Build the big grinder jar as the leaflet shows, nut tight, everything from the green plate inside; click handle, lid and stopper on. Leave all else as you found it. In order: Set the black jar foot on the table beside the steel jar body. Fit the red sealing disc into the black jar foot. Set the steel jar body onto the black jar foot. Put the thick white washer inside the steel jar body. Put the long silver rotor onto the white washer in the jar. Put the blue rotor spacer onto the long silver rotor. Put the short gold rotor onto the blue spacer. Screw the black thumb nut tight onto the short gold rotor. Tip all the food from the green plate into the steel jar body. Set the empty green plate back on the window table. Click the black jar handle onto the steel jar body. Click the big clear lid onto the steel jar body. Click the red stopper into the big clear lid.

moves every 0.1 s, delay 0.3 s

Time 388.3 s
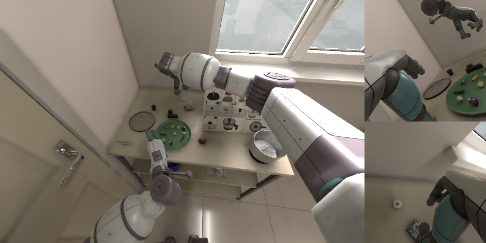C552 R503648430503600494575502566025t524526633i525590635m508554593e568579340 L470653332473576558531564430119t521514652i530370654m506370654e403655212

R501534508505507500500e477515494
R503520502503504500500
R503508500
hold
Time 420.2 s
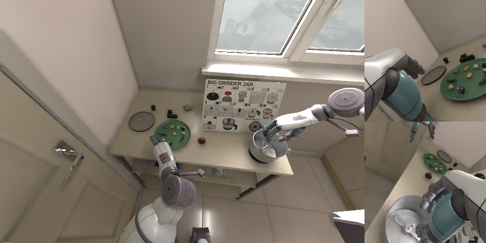C552 R611638335500600500402500520033t522531653i534584654m509585654e678544235 L479653323475587544543550425119t521514652i530370654m506370654e437662197

B516472433
B517470429
B517470427
B516471429
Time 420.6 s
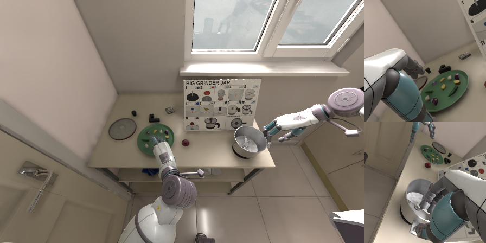C552 R610638335500600500402499520033t522531653i534584654m509585654e679544233 L479653323475587544543550425119t521514652i530370654m506370654e436662198

B515473435
R500499499 B513476443
B511480454
B508486466
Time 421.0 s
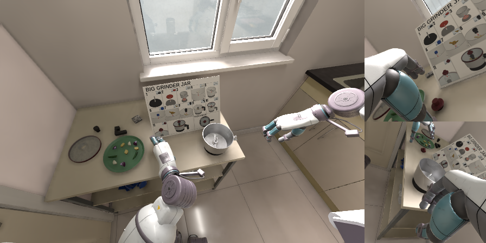C552 R610638335499600500402499520033t522531653i534584654m509585654e678544233 L479653323475587543543550425119t521514652i530370654m506370654e436662198

B505492480
hold
hold
hold
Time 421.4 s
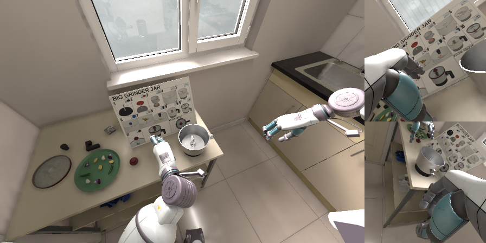C552 R610638335499600500402499520033t522531653i534584654m509585654e676544236 L479653323475586543543550425119t521514652i530370654m506370654e435662196

hold
hold
hold
hold
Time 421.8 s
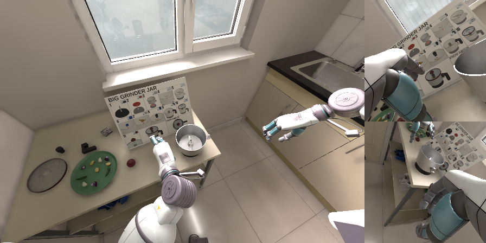C552 R611638335499600500402499520033t522531653i534584654m509585654e677544237 L479653323475587544543550425119t521514652i530370654m506370654e436662195

Li502500500m501500500
Li503500500m502500500
Li503500500m503500500
hold
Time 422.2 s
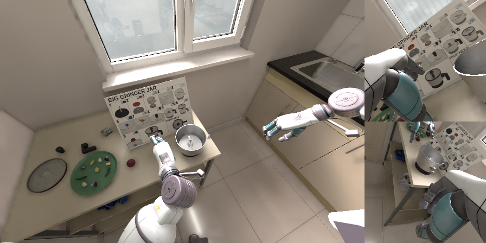C552 R610638335499600500402499520033t522531653i534584654m509585654e677544236 L479653323475586544543550425119t521514652i530370654m506370654e435662195

hold
hold
hold
L501498513501508499500t500499500i500504501m500501500
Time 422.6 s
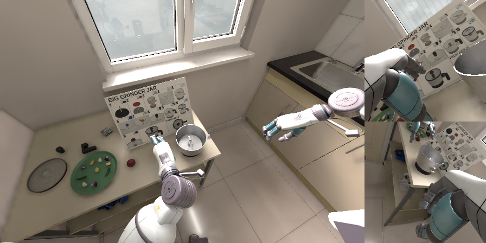C552 R610638335499600500402499520033t522531653i534584654m509585654e677544237 L479653323475587544543550425119t521514652i533371654m509370654e435662195

L502496528501516497500t500496501i500507501m500505500
L500490540501523496500t500493501i500510501m500508500e451495537
L498483546501527496500t500491501i500510500m500510500e436488550
L495473546500528496500t500489501i501510500m500510500e431480558
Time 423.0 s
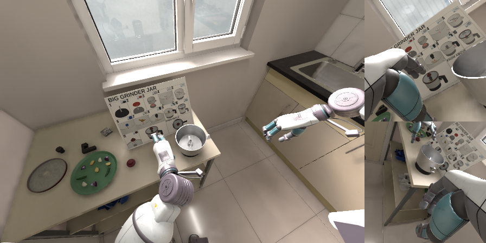C552 R610638335499600500402499520033t522531653i534584654m509585654e676544237 L480652329481587546535550421119t522512652i533375655m509371654e429662200

L491465543498528496500t500489500i501510500m500511500e430472561
L487457537497526497500t500489500i500510500m500511500e430463562
L483452533496523497500t500489500i500510500m500511500e432454561
L479448529496520499500t500490500i500511500m500511500
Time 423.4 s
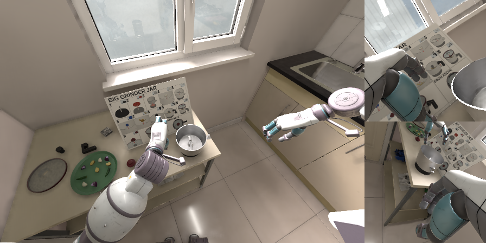C552 R610638335499600500402499520033t522531653i534584654m509585654e677544237 L479642348504588548504548412093t522499654i534388655m509385654e402654223

L475447526496518500500t500490500i500511500m500511500
L473447523495516501500t500490500i500511500m500511500
L472448521495515502500t500490500i500511500m500511500
L470449521495514503500t500491500i500506500m500511500
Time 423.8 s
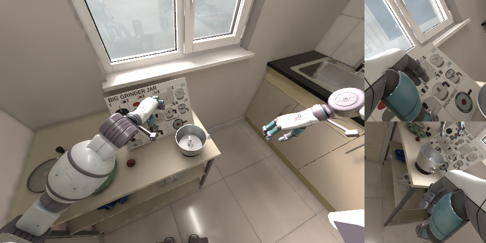C552 R610638335499600500402499520033t522531653i534584654m509585654e677544237 L471621360518590539477542412066t522487653i534402655m509399654e376634247

L467451523495514504500t500491500i500504500m500505500
L464455526495514506500t500497500m500503500
L462460529495514507500t500497500m500501500
L460469532496515509500t500497499i500502499m500503499
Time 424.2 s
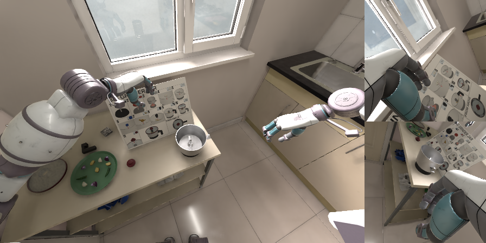C552 R610638335499600500402499520033t522531653i534584654m509585654e677544237 L458600369520594528457534416043t522475654i534412655m509411654e361610262

L457478535497515511500t500499500i500500499m500501500
L456493536499516512500t500499500
L457508535500517513500i500499500
L460525530502516513500
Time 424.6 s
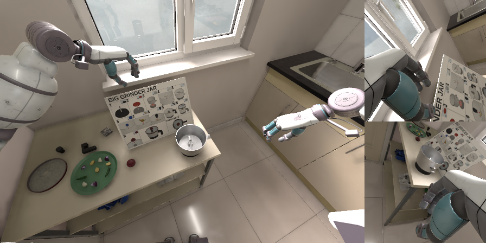C552 R610638335499600500402499520033t522531653i534584654m509585654e677544237 L440586382512598518436521427037t522471653i534414654m509413654e358594274

L465537524504516512500
L471547516505515510500
L477553511505513508500
L480555508505511506500
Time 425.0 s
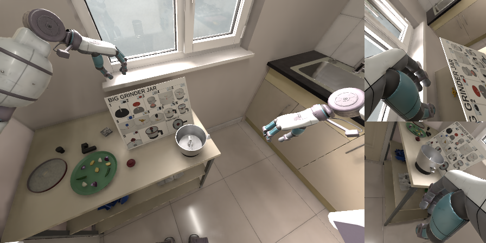C552 R610638335499600500402499520033t522531653i534584654m509585654e677544236 L422595394499598519416509446039t522472653i534413654m509413654e360591279

L482557507504509504500
L484557506502507503500
L485558506501506503500
L485557506501505502500
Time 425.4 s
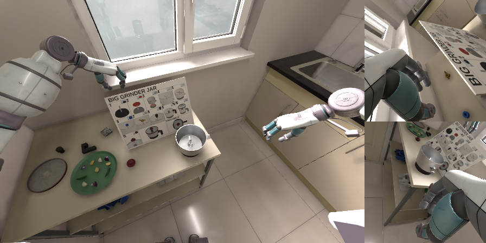C552 R610638335499600500402499520033t522531653i534584654m509585654e677544237 L412619399494596526408505462039t522472653i534413654m509413654e361597276

L486556506500504501500
L487550505499503501500
L489543505499502501500
L492533504499501501500
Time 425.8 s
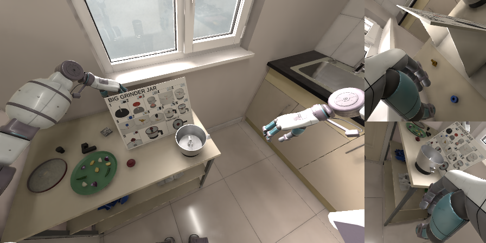C552 R610638335499600500402499520033t522531653i534584654m509585654e677544237 L406644402494596527405503470039t522472653i534413654m509413654e365605274

L494524502499501501500
L496512501
L499505500
hold
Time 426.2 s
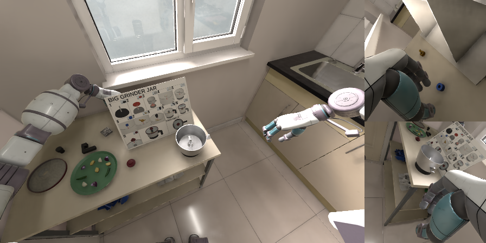C552 R610638335499600500402499520033t522531653i534584654m509585654e677544236 L402659403494597525404502472039t522472653i534413654m509413654e369609276

hold
hold
L506504501497495498500
L513508501494490497500
L517511500492488497500
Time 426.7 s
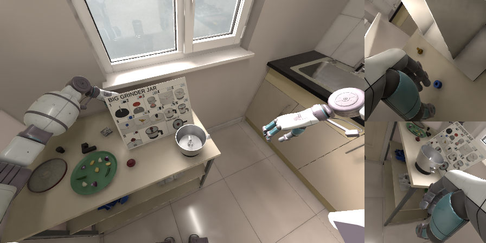C552 R610638335499600500402499520033t522531653i534584654m509585654e677544237 L401660404494597525404501472039t522472653i534413654m509413654e369609276

L517510501492487497500
L516511501493487497500
L514512500494489497500
L508512500496494498500
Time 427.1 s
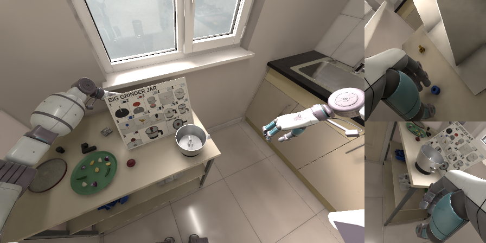C552 R610638335499600500402499520033t522531653i534584654m509585654e677544237 L408664404495599514410502456039t522472653i534413654m509413654e372612278

L503511500
L501507500
hold
hold
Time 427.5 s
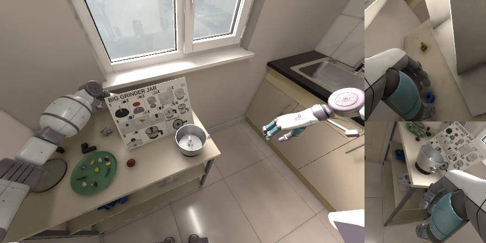C552 R610638335499600500402499520033t522531653i534584654m509585654e677544237 L412670403497600507415501447039t522472653i534413654m509413654e374614278

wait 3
L499501500
L499504500
L500506500
L501506500
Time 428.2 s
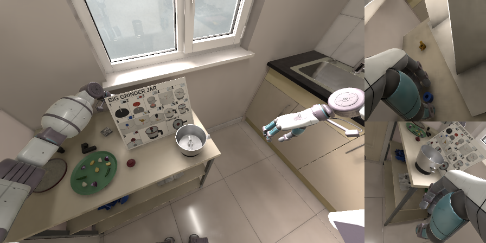C552 R610638335499600500402499520033t522531653i534584654m509585654e677544237 L412670403497600507415501447039t522472653i534413654m509413654e375614278

L500505500
L500500500
Lt499499500
L499500500
